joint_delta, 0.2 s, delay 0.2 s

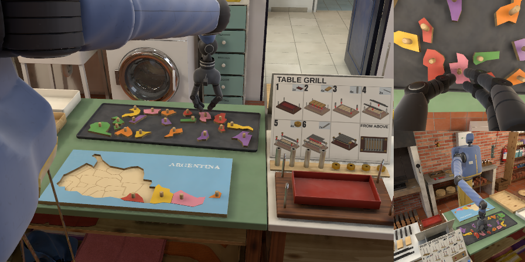R joints 77 33 -99 41 -70 6 16, 960 -488 861, 0 4 -100, 11 99 4, 14, tips 0 -18 176, 15 18 178, -15 18 178. Torso joints 875. Base. Camera -636 -547 1670, 86 5 -50, 5 -100 -2

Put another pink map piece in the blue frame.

R492488497476507506490499t500500500i500500500m500501500 B500500500
